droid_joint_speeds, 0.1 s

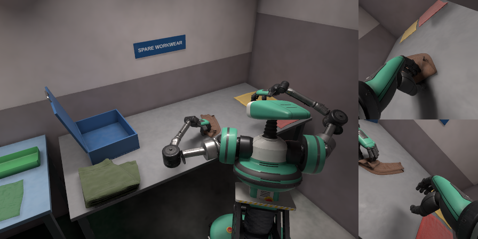R joints 123 35 -73 102 -88 64 -163, 552 37 203, 12 17 -98, 57 79 21, 48, tips 15 15 125, 21 79 126, 4 78 126, -13 79 121, -27 81 109. L joints 115 121 -92 133 109 -47 -29, 424 361 21, 19 -8 -98, -82 54 -21, 36, tips 15 -21 125, 21 -72 126, 4 -72 126, -12 -72 122, -28 -74 109. Torso joints 91. Base. Camera -898 207 1003, 81 21 -55, 22 -97 -4

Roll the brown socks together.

[0.00, 0.00, 0.00, 0.00, 0.00, 0.00, 0.00, 0.50, 0.000, 0.000, 0.000, 0.000, 0.000, 0.000, 0.000, 0.000, 0.000, 0.000, 0.000, 0.000, 0.000, 0.000, 0.000, -0.01, -0.04, 0.00, -0.03, -0.02, 0.02, 0.02, 0.70, -0.004, -0.057, -0.001, -0.010, 0.080, 0.000, 0.000, 0.054, -0.001, 0.000, 0.051, 0.000, -0.001, 0.048, 0.002, 0.000, 0.000, 0.000, 0.00]
